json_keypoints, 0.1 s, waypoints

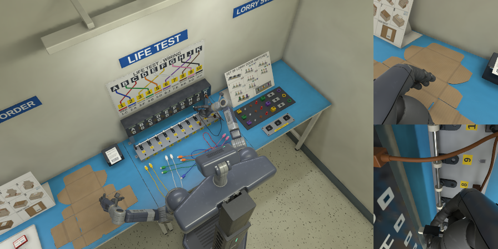R 687 -279 172, 65 76 0, 0 0 -100, 3, tips 15 35 124, 15 61 126, 7 45 63, -10 43 56, -22 41 51. L 409 500 180, 49 -41 -77, -65 -76 0, 96, tips 15 12 123, 21 -106 124, 4 -106 125, -13 -107 122, -28 -104 102. Base. Camera -353 357 1855, 48 -25 -84, -53 -85 -5
{"right": {"points": [609.5, -370.6, 172.3, 687.3, -279.2, 184.1, 687.3, -279.3, 160.8], "thumb": [15.1, 34.8, 124.3], "index": [15.3, 61.1, 125.8], "middle": [6.7, 45.1, 63.0], "ring": [-10.1, 43.2, 56.0], "little": [-21.7, 41.3, 51.4]}, "left": {"points": [350.0, 549.5, 272.3, 371.1, 455.5, 180.3, 446.0, 544.1, 180.0], "thumb": [15.0, 12.0, 123.1], "index": [21.1, -105.7, 124.2], "middle": [4.0, -106.2, 125.3], "ring": [-12.6, -106.9, 121.5], "little": [-28.2, -104.4, 102.2]}, "base": [0.0, 0.0, 0.000]}

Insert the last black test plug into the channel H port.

{"right": {"points": [630.2, -369.9, 172.4, 709.1, -279.5, 182.6, 709.1, -279.5, 162.6], "thumb": [17.1, 49.8, 119.3], "index": [18.3, 45.1, 119.8], "middle": [6.7, 45.2, 63.0], "ring": [-10.2, 43.4, 55.6], "little": [-21.7, 42.3, 50.4]}, "left": {"points": [349.4, 550.1, 272.5, 370.1, 456.3, 180.1, 445.4, 544.6, 180.2]}, "base": [-0.1, 0.0, 0.000]}
